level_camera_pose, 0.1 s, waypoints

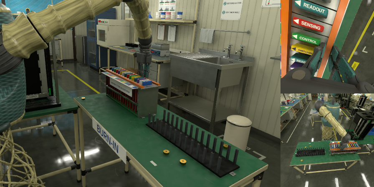R 34 334 1357, 0 100 0, 84 0 54, 20. Base. Camera 538, 1 32 95, 100 -4 0
R508584589500600500584500554020 B500500500

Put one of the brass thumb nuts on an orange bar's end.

R508583589500600500584500554020 B500500499
